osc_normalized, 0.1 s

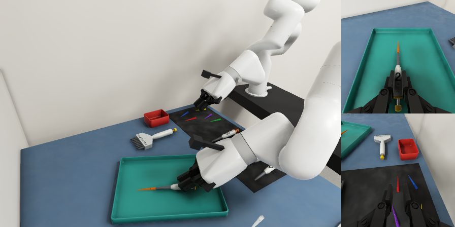R 562 -88 65, 79 3 -62, 4 -100 0, 22. L 771 239 31, 77 -22 -59, -28 -96 0, 15. Camera 970 611 464, -32 -81 -49, -93 36 1

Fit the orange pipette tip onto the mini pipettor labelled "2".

[0.000, 0.000, 0.000, 0.000, 0.000, 0.000, 0.51, 0.000, 0.000, 0.000, 0.000, 0.000, 0.000, 0.28]
